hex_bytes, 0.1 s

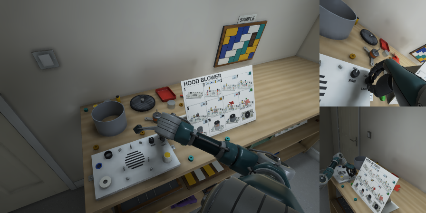R 13 557 450, 4 100 5, -6 -5 100, 18, tips 15 31 124, 24 65 126, 6 63 125, -10 43 56, -22 42 51. Base. Head -46 40. Camera 1492, 0 64 76, 100 0 0

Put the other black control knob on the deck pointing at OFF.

8037F88097A97ED7ECF7F800800800800800800800800800800800800800800800800800800800800
